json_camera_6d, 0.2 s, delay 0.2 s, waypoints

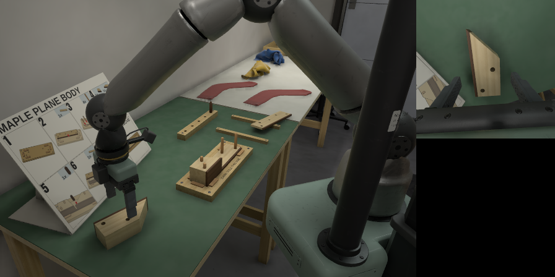R -201 146 736, 0 88 47, 68 35 -65, 84. Camera 1365, 1 -88 -47
{"arm": {"position": [-0.201, 0.146, 0.736], "rotation": [0.736, -0.320, 0.597, 0.677, 0.348, -0.648], "gripper": 0.084}}

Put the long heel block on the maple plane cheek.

{"arm": {"position": [-0.209, 0.165, 0.739], "rotation": [0.741, -0.311, 0.595, 0.671, 0.355, -0.651], "gripper": 0.084}}
